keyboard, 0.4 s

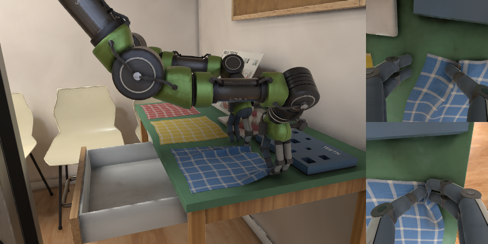R 226 352 683, 0 100 0, 30 0 -95, 1, tips 0 -9 142, 12 9 144, -12 9 144. L 174 344 875, 0 100 1, 29 1 -96, 52, tips 0 38 146, 12 -32 147, -12 -31 147. Base. Camera 1147, -1 30 95, 100 4 0

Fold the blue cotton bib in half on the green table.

R> x1 thumb 0 5 -1 index 0 -5 -1 middle 0 -5 -1 L> d1 r8 s3 x4 thumb 0 -1 -1 index 0 -1 0
